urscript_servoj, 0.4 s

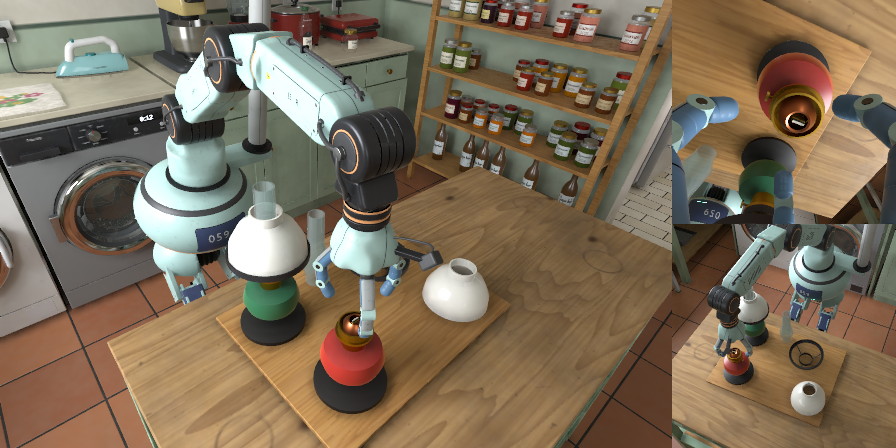R joints 5 41 48 2 81 91, 625 -48 185, 0 2 -100, -10 -99 -2, 83, tips 0 -48 145, 44 25 146, -44 25 146. Torso joints 223. Base. Camera 931 -365 633, -62 53 -58, 63 77 4
servoj([0.0853, 0.7194, 0.8323, 0.0361, 1.4181, 1.5829])
rq_move(106)
set_thumb([0.000, -0.048, 0.145])
set_index([0.044, 0.025, 0.146])
set_middle([-0.044, 0.025, 0.146])
set_torso([0.223])
set_base([0.000, 0.000, 0.0000])

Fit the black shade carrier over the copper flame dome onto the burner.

servoj([0.0185, 0.5960, 1.0608, 0.0732, 1.3274, 1.5389])
rq_move(0)
set_thumb([0.000, -0.082, 0.146])
set_index([0.071, 0.041, 0.146])
set_middle([-0.071, 0.041, 0.146])
